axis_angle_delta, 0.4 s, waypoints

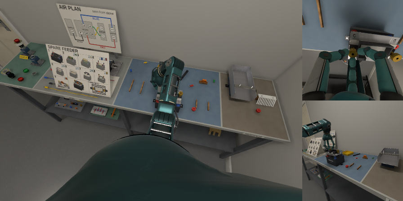R 571 -137 1010, -1 -1 -100, -70 -71 2, 21, tips 0 -19 152, 20 12 152, -12 7 149. Base. Camera 96 -10 1688, 51 -8 -86, -16 -99 0

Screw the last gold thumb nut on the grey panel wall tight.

position: 0.2 -0.1 -0.1; rotation: 0.01 -0.02 -1.00 45.4; gripper: 0.4; thumb: 0.0 0.3 -0.2; index: -0.7 -0.4 -0.3; middle: 0.4 -0.2 -0.2
